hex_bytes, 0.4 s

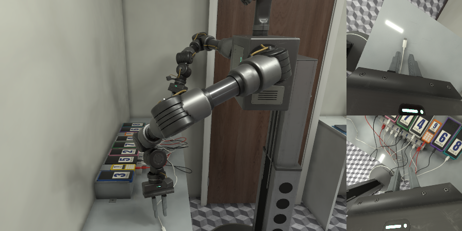R -4 428 1365, -32 89 -32, -72 0 70, 22. L -50 650 724, 10 94 -32, -96 0 -29, 22. Base. Camera 1502, 0 34 94, 100 0 0

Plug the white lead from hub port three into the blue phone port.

800800800800800800CD283780185F8198017D1CC3800800800
